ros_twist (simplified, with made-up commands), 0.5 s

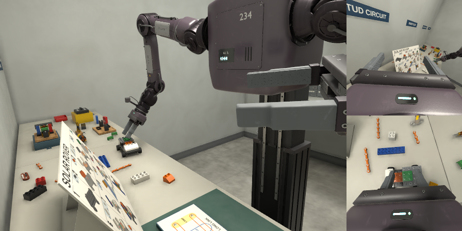R 277 -560 892, 64 -5 -77, -8 -100 0, 54. L 415 273 1189, 55 -83 -7, -81 -56 16, 110. Base. Camera 625 431 1233, -52 -82 -25, -84 55 -6

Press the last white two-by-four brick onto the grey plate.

right_twist: {linear: {x: 0.042, y: 0.172, z: 0.047}, angular: {x: 0.00, y: 0.03, z: 0.08}}
right_gripper: {position: 0.054}
left_twist: {linear: {x: 0.001, y: 0.002, z: -0.001}, angular: {x: 0.00, y: 0.00, z: 0.00}}
left_gripper: {position: 0.110}
cmd_vel: {linear: {x: 0.000, y: 0.000}, angular: {z: 0.000}}
